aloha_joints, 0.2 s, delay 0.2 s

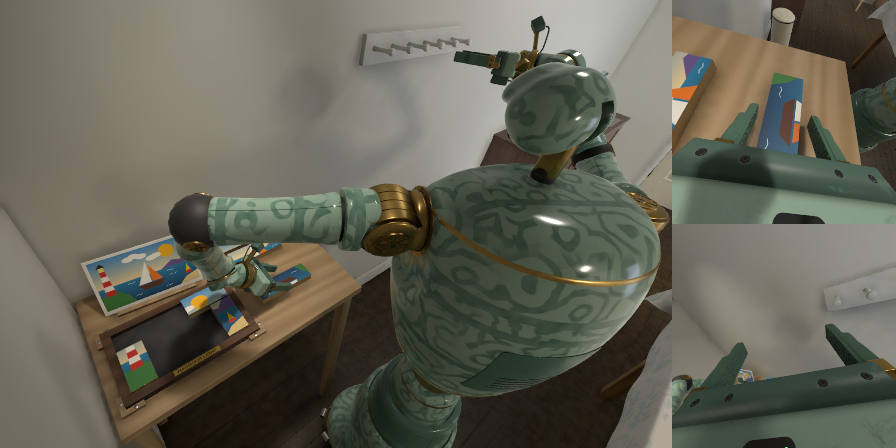R joints 87 32 -42 121 -134 66 25, 441 -1 626, 54 84 -7, 82 -55 -16, 110. L joints 12 92 -76 96 -154 -46 40, 253 426 44, 42 -67 -61, -84 -54 1, 70. Torso joints 424. Camera -378 422 827, 73 -16 -66, -11 -99 11
[0.210, 1.604, -1.320, 1.669, -2.686, -0.803, 0.695, 0.63, 1.521, 0.554, -0.731, 2.113, -2.339, 1.153, 0.445, 1.00, 0.424]

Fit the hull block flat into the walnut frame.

[0.211, 1.564, -1.315, 1.652, -2.704, -0.776, 0.688, 0.63, 1.521, 0.554, -0.731, 2.113, -2.339, 1.153, 0.445, 1.00, 0.424]
